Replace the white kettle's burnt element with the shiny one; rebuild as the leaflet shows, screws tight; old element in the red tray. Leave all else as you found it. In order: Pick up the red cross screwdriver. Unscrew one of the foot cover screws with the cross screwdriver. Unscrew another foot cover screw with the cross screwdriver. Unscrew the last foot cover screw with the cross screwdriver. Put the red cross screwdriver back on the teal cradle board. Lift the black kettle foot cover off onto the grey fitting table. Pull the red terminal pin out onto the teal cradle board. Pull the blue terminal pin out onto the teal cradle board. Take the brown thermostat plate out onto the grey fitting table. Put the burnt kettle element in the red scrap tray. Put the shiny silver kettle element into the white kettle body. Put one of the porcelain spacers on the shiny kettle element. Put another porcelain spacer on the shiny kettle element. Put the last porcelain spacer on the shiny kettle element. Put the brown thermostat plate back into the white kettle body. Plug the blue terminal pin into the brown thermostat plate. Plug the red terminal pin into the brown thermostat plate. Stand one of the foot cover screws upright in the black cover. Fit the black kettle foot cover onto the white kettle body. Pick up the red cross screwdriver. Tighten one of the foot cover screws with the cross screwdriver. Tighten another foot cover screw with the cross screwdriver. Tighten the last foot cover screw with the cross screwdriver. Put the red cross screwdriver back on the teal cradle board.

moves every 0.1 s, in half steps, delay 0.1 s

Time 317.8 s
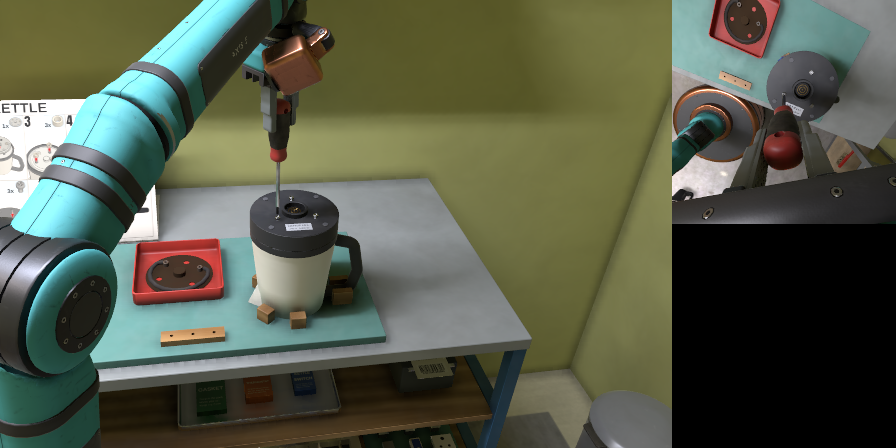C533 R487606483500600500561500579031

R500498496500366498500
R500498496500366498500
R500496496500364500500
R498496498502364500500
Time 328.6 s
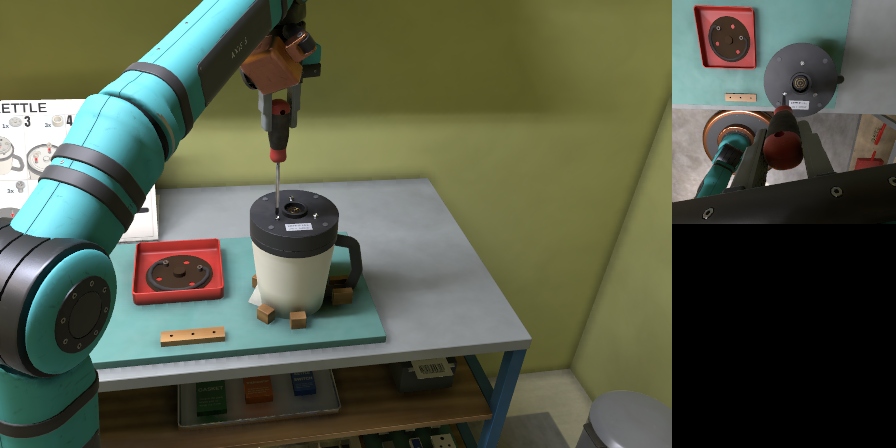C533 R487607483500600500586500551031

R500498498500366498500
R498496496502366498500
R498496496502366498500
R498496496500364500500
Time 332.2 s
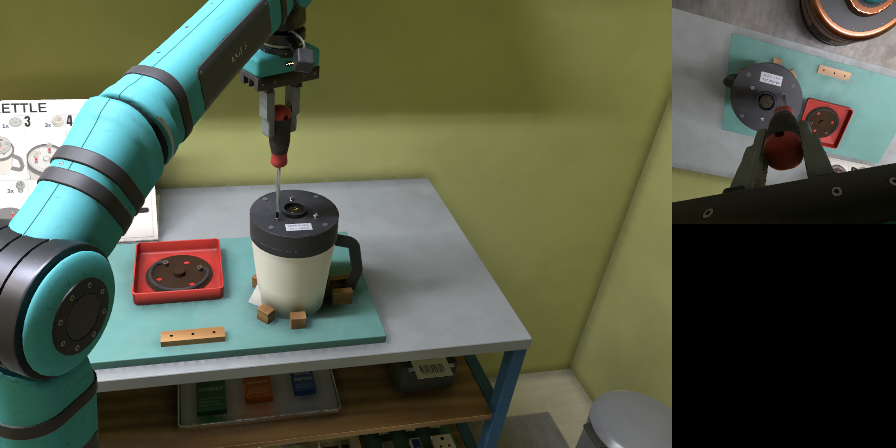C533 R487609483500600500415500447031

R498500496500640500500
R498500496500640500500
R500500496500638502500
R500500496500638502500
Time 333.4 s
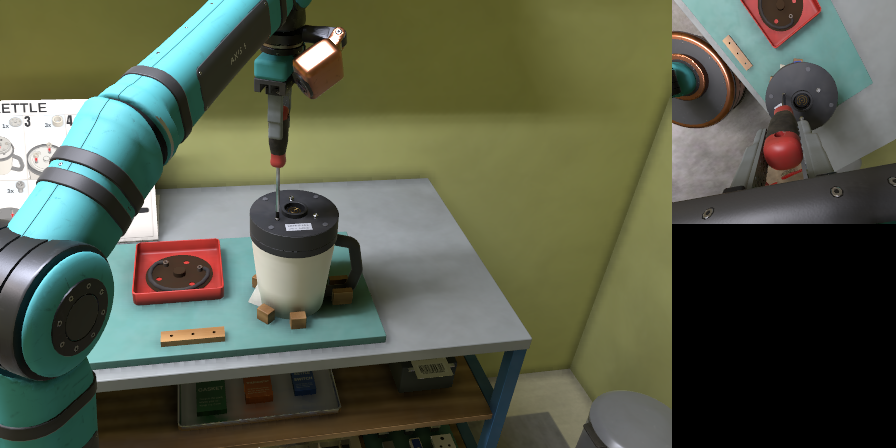C533 R487609483500600501541499591031

R498500498500638502500
R500500498500636502500
R500492496500602502500
R500482496
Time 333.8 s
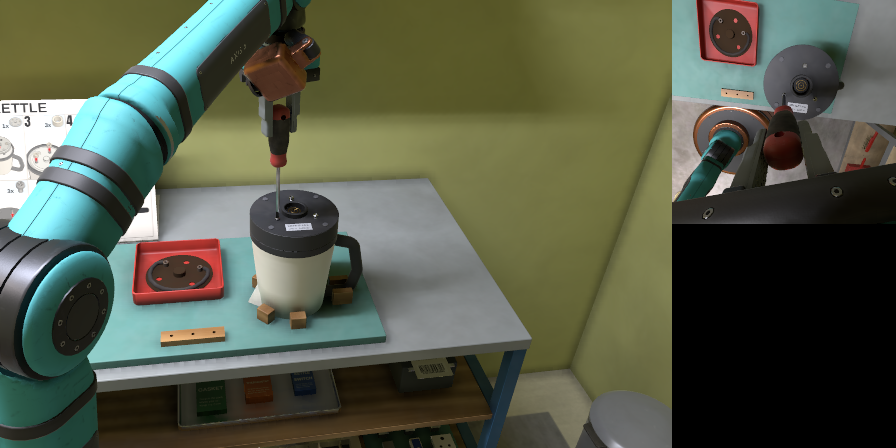C533 R487609483500600500590500544031

R498480496500486500500
R498486496500426500500
R498494498500384500500
R500498498500370500500
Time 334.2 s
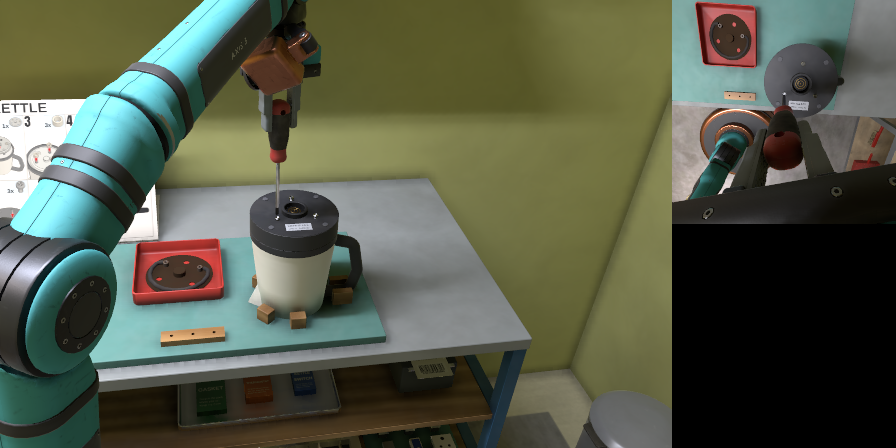C533 R487607483500600500584500554031

R500498498500366498500
R500498496502366498500
R498496496502364498500
R498496496500364500500
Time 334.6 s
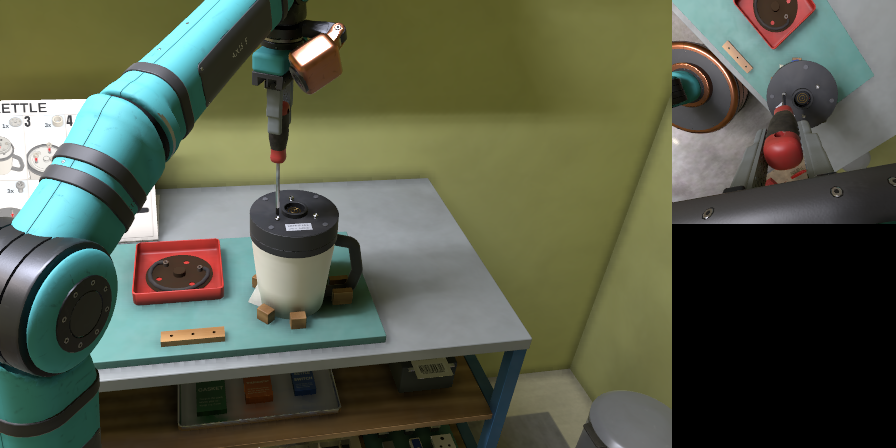C533 R487607483500600500509500600031

R498496496500364500500
R500498498500364500500
R500498496502364500500
R500498496502364500500
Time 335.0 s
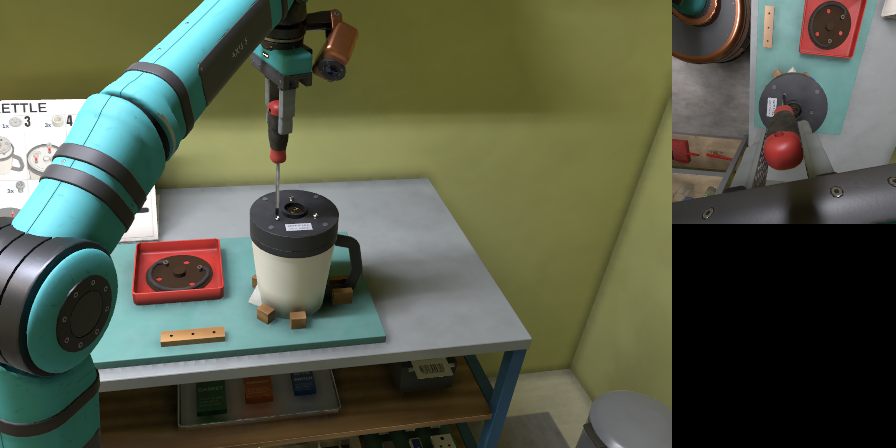C533 R487607483500600500434500575031

R498496496502364500500
R498496498502366500500
R498496498502366500500
R500496496500364500500
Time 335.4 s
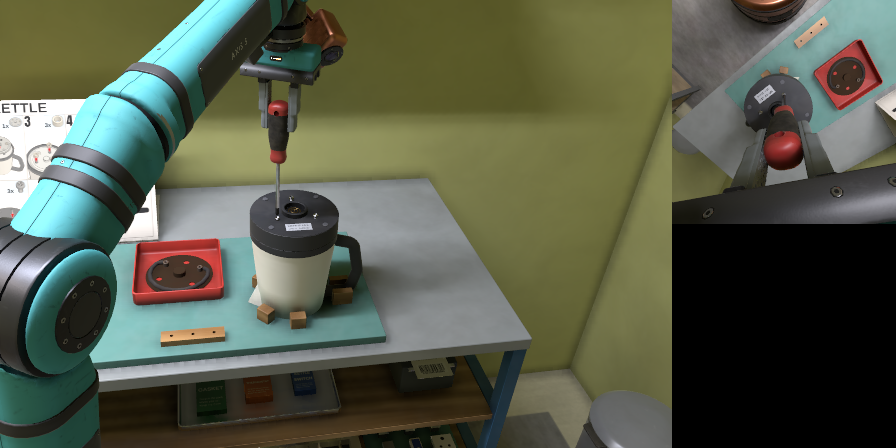C533 R487607483500600500401500513031

R500496496500364500500
R500498496500364500500
R498498498502364500500
R498498498502364500500
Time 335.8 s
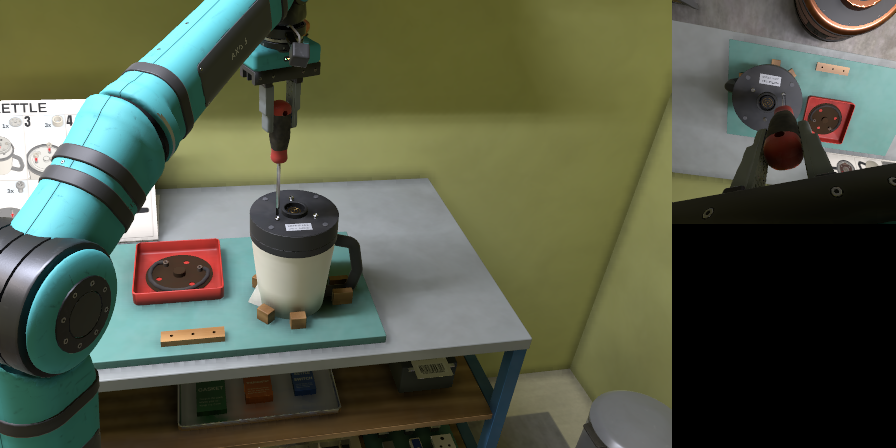C533 R487607483500600500429500429031

R498496496500364500500
R500496496500364500500
R500496496500364500500
R500496498500366500500
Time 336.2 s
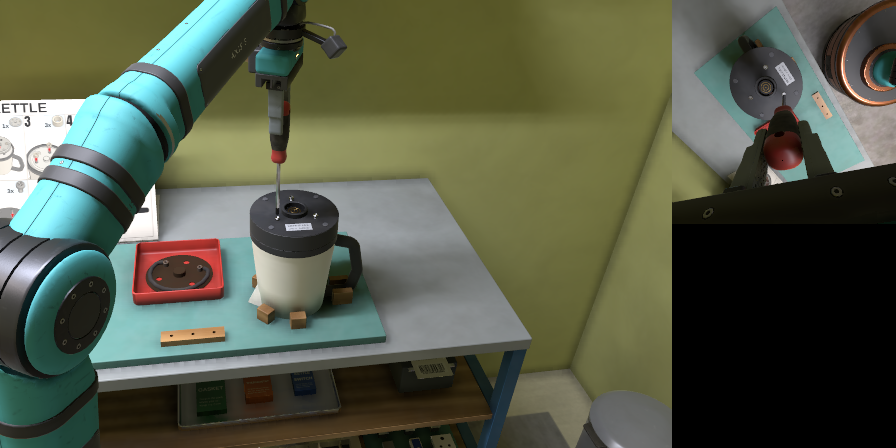C533 R487607483500600501493501400031

R500502498500394500500
R500512498500438500500
R500514496498502500500
R498508496500564500500
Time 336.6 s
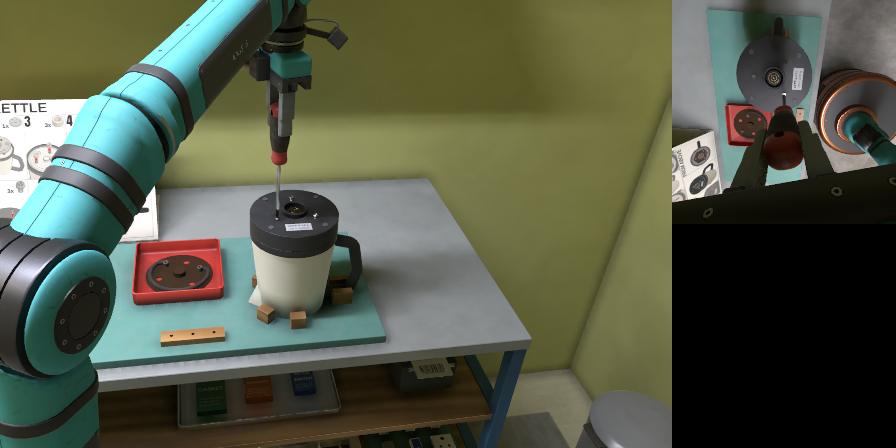C533 R487609483500600500545500411031

R498502496500608500500
R498500496500628500500
R498500496500636500500
R498500496500636500500
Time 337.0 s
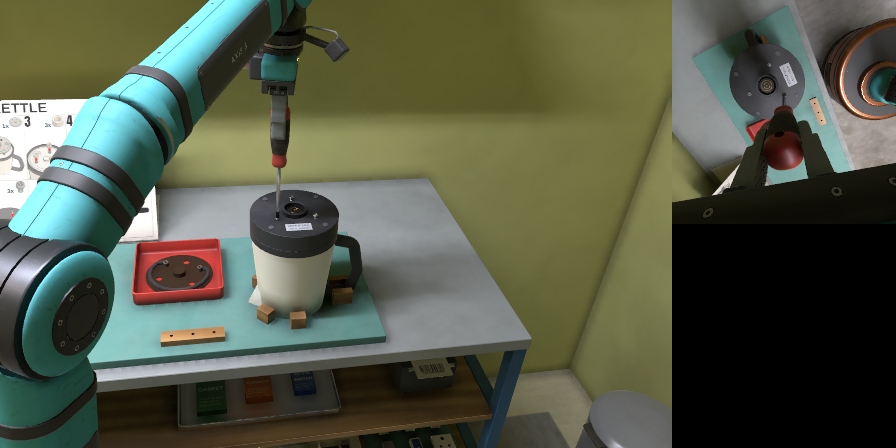C533 R487609483500600500478500402031

R498500496500636500500
R498500496500636500500
R500500496500638502500
R500500496500638502500
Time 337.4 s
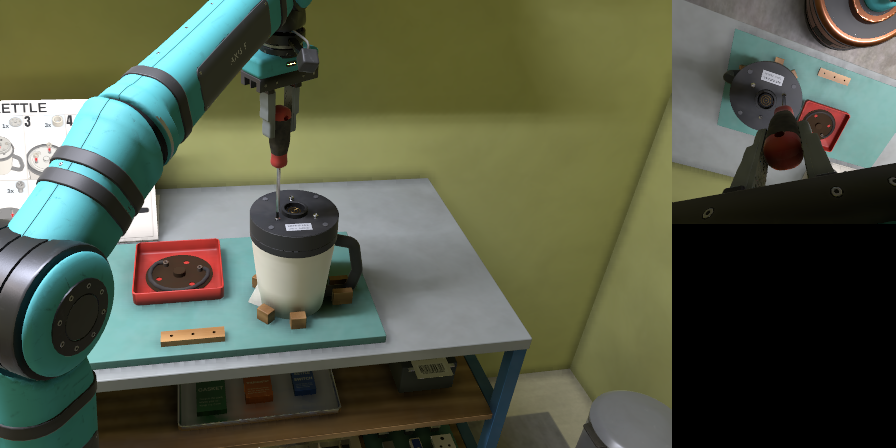C533 R487609483500600501414500449031

R498500496500638500500
R498500496498636500500
R498500496498636500500
R498500496500636502500
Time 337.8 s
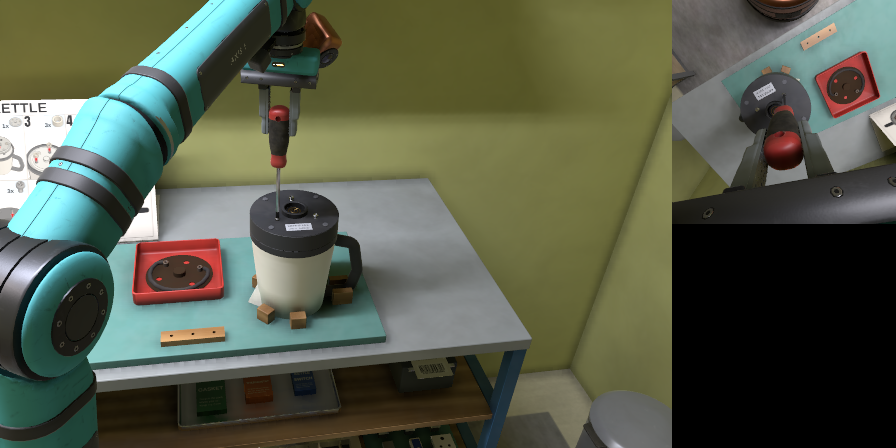C533 R487609483500600501402500518031

R498500496500638502500
R498500496498638500500
R498500498498636502500
R498500498498636502500
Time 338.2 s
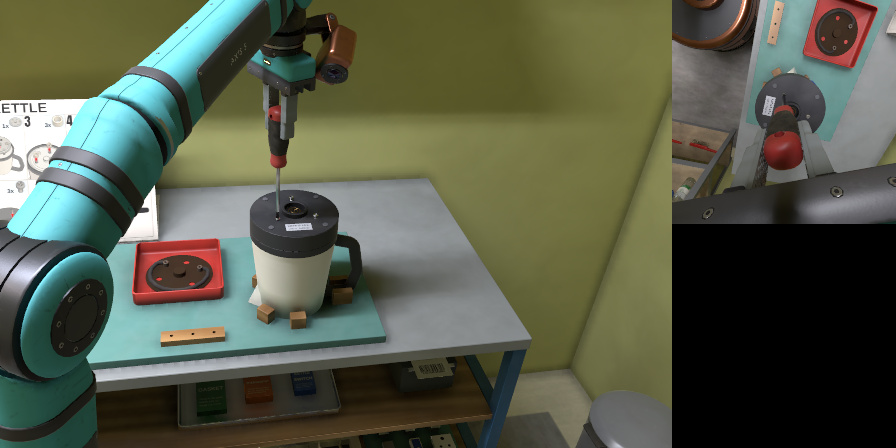C533 R487609483500600501446500584031

R498500496500636502500
R498500496500638500500
R498500496500638500500
R498500498500636502500
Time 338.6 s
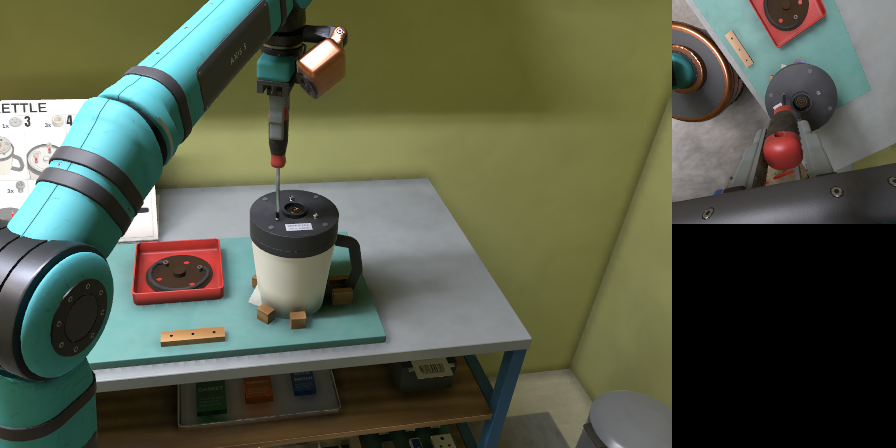C533 R487609483500600501524499597031

R500500498500636502500
R500500498500636502500
R498500498500616502500
R498500496500574500500
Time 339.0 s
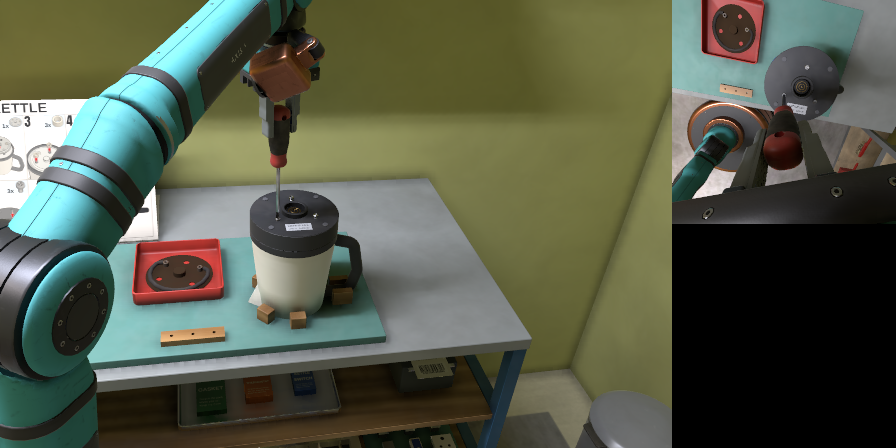C533 R487609483500600500590500543031

R498500496500534500500
hold
hold
hold
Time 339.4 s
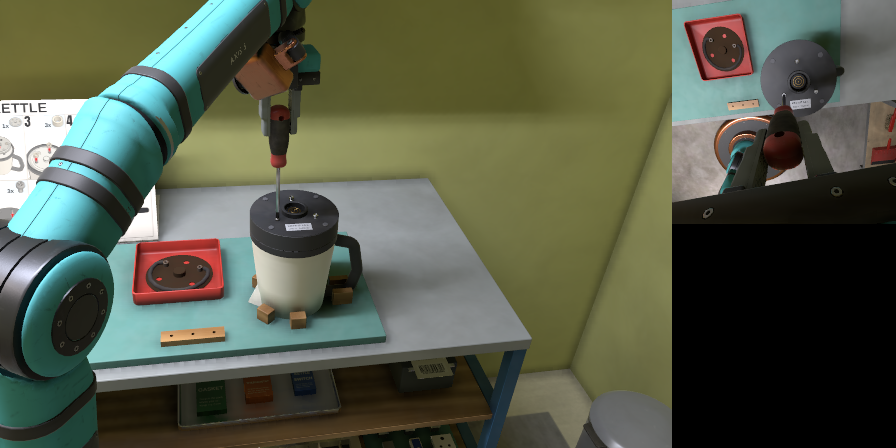C533 R487609483500600500596500529031

R500490498
R498482496500492500500
R498480496500454500500
R498488496500412500500
R500494498500380500500
